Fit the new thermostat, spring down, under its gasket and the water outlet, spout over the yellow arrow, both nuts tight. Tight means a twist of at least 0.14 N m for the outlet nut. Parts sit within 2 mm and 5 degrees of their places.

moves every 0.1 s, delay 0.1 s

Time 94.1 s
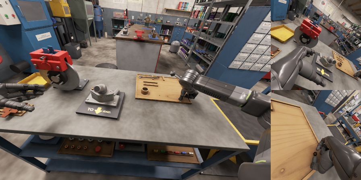C539 R590608368500600500583500556012t517528606i518566608m506544574r490540566l479539559e618552291 L423563311586537535541491409096t515512623i521394624m504394625r487393622l472396602e391606223 E474528

hold
hold
hold
R500499499
R500500499
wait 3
Rt500505500i500496500
hold
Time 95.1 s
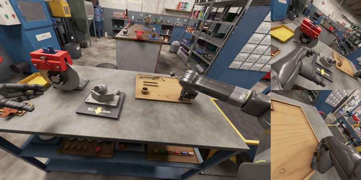C539 R590608368500600500583500556012t517528606i518566607m506544574r490540566l479539559e618552292 L423563311586537535541491409096t515512623i521394624m504394625r487393622l472396602e391606223 E474528

Ri500496500
R499499498i500496501
Rt500501500i500496501
R499500499t500501500i500496500
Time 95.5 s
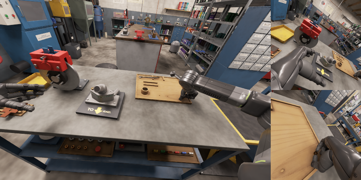C539 R590608368500600500583500556005t517533606i518561607m506544574r490540566l479539559e618552292 L423563311586537535541491409096t515512623i521394624m504394625r487393622l472396602e391606223 E474528

Rt500503500i501495500
R499500499t500499500i500499500
Rt500502499i500498499m500500499r500500499l500500499
Rt500503498i500497498m500500497r500500497l501500497
Rt501504498
